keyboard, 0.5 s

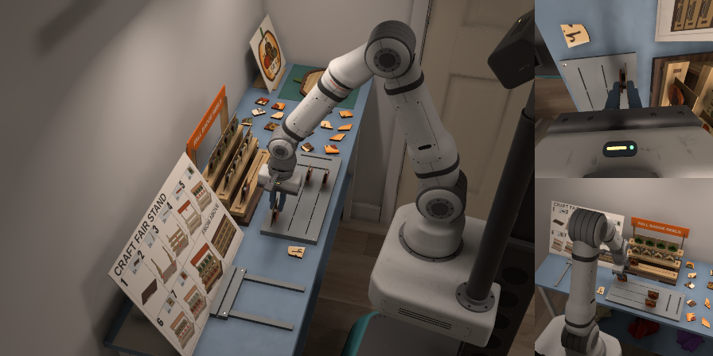R 18 1152 1227, -7 100 4, -96 -8 27, 13. Camera 2010, 0 65 76, 100 1 0

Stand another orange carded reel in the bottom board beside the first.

> r9 x13
